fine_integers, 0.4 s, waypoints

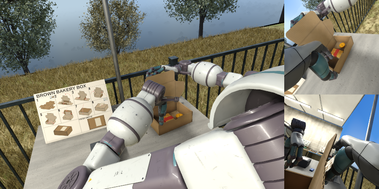R 848 12 225, -18 81 -56, 8 58 81, 119, tips 21 -14 152, 30 129 154, 6 130 154. L 641 97 129, 0 2 -100, -83 56 1, 57, tips 21 -19 153, 30 -97 154, 6 -97 154. Base. Camera -52 454 722, 82 -30 -49, -40 -91 -10
84818,1228,22527,160,-26139,-13478,11900,2147,-1381,15178,3024,12947,15366,580,13043,15449,64129,9655,12867,-14675,27657,261,5741,2134,-1924,15343,2960,-9715,15450,589,-9694,15448,0,0,0

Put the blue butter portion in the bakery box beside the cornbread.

84819,1195,22507,160,-26135,-13476,11900,2144,-1393,15225,3022,12945,15372,580,13084,15470,61944,17524,12671,-10199,29787,147,5746,2138,-1853,15344,2959,-9694,15447,590,-9727,15447,-2,19,3
